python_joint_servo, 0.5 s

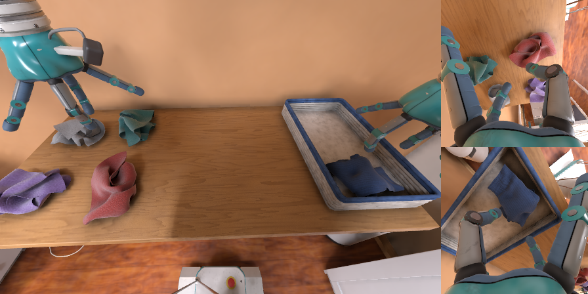R joints 46 72 -67 116 71 -73 -41, 368 -338 122, 1 0 -100, -11 99 0, 63, tips 0 -37 124, 98 0 107, 0 39 123, -98 0 107. L joints 71 62 -83 115 -99 73 -79, 396 245 179, 0 -1 -100, -84 -54 0, 36, tips 0 33 123, 98 0 107, 0 -17 123, -99 0 106. Torso joints 632. Base. Head 0 48. Camera 155 0 354, 67 0 -74, 0 -100 0
right.servo_j([0.795, 1.252, -1.170, 2.028, 1.239, -1.269, -0.711])
right.gripper.move(0.063)
right.move_thumb(0.000, -0.037, 0.124)
right.move_index(0.098, 0.000, 0.107)
right.move_middle(0.000, 0.039, 0.123)
right.move_ring(-0.098, 0.000, 0.107)
left.servo_j([1.234, 1.085, -1.449, 2.012, -1.726, 1.275, -1.379])
left.gripper.move(0.036)
left.move_thumb(0.000, 0.033, 0.123)
left.move_index(0.098, 0.000, 0.107)
left.move_middle(0.000, -0.017, 0.123)
left.move_ring(-0.099, 0.000, 0.106)
torso.move(0.632)
base.move(0.000, 0.000, 0.000)
head.move(0.001, 0.838)

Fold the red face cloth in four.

right.servo_j([0.880, 1.252, -1.142, 2.084, 1.307, -1.361, -0.752])
right.move_index(0.098, 0.000, 0.106)
right.move_middle(0.000, 0.040, 0.123)
right.move_ring(-0.098, 0.000, 0.106)
left.servo_j([1.135, 1.036, -1.473, 1.939, -1.826, 1.217, -1.116])
left.gripper.move(0.037)
left.move_index(0.099, 0.000, 0.106)
head.move(0.002, 0.838)
